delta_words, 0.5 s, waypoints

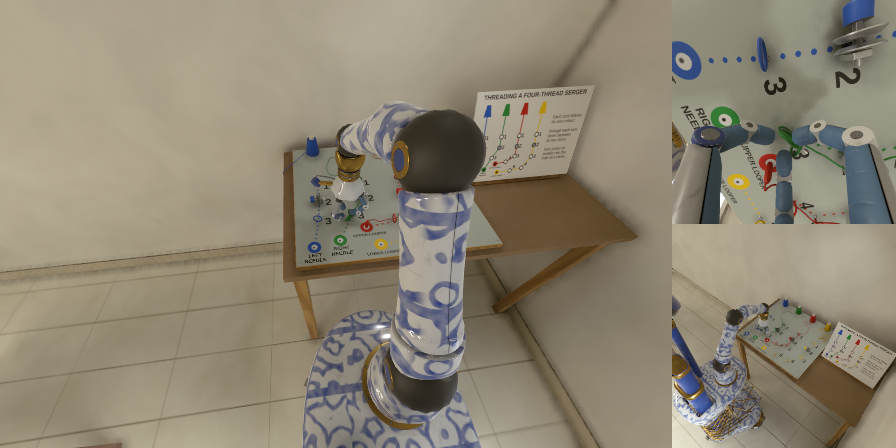R 30 573 500, -3 100 -2, 59 3 80, 22, tips 0 -19 133, 16 9 133, -16 10 133. Base. Head -6 51. Camera 1386, 0 78 62, 100 0 0

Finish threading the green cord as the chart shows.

R right 9 down 31 near 6 tipaway 0 open 3t500499500i502501500m498501500 B500500500 E501500
